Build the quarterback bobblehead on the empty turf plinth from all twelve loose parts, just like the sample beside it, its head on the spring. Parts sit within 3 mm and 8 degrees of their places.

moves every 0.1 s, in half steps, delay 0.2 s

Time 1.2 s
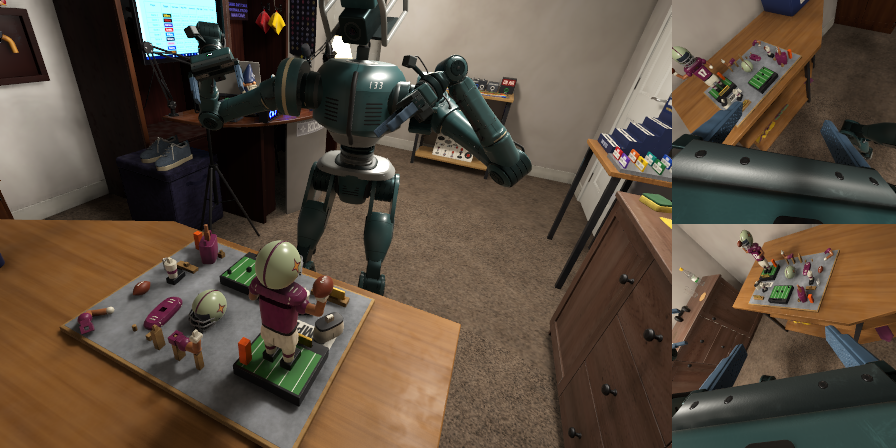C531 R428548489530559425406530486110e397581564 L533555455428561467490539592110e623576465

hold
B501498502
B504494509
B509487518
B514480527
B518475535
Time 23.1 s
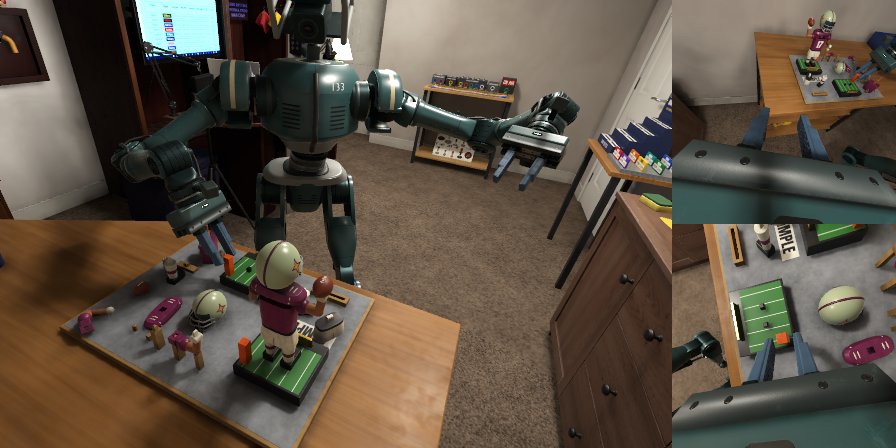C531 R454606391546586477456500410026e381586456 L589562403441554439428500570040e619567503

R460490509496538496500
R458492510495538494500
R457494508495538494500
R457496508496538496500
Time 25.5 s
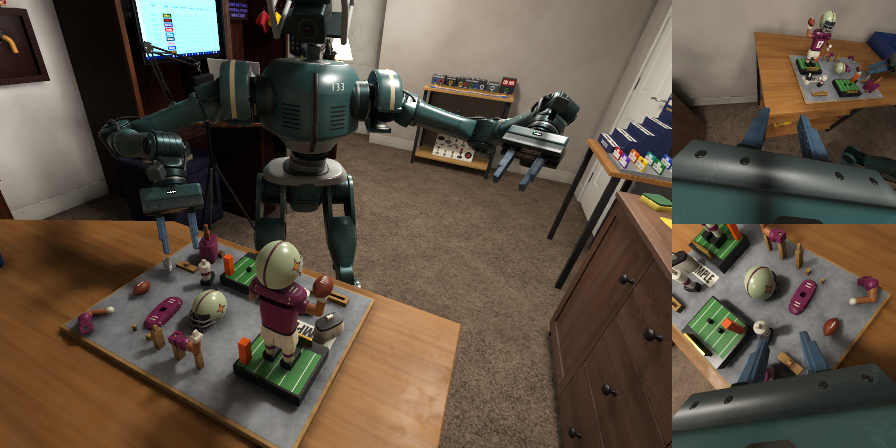C531 R433605392529578445411500454043e365579475 L589562403441554439428500570040e619567503

R532500497504466504500
R524502495504474503500
R516504496503484501500
R505504497500492500500
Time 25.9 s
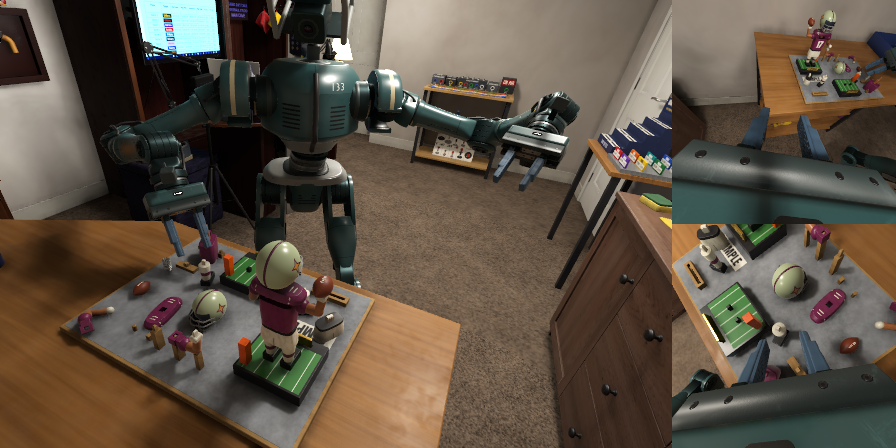C531 R439605392539581456426500433043e368581470 L589562403441554439428500570040e619567503

R502504499
hold
hold
hold
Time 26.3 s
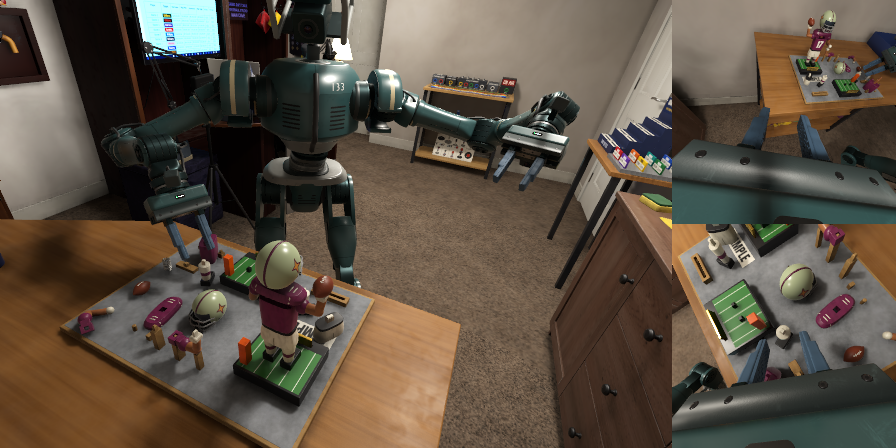C531 R441605391542581459429500429043e370582468 L589562403441554439428500570040e619567503

R507516492
R514532484501498502500
R516536483
R513528487
R511520490
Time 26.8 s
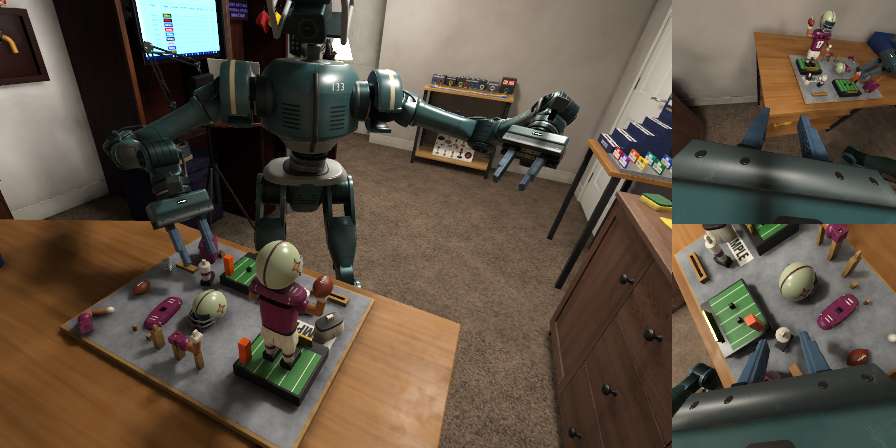C531 R442609390542581459430500429043e371584467 L589562403441554439428500570040e619567504

R507516492
hold
hold
hold
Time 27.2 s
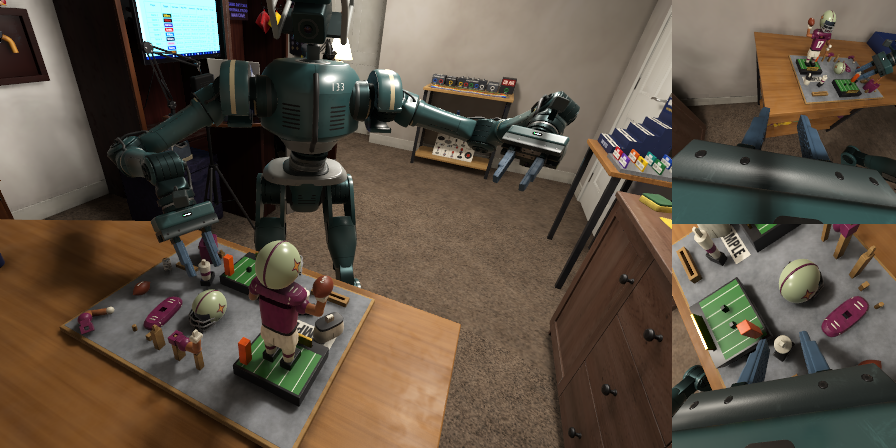C531 R445613387542581459430500429043e374586465 L589562403441554439428500570040e619567503

R500500500500500500460
R500500500500500500460
R500500500500500500460
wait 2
R500500500500500500466
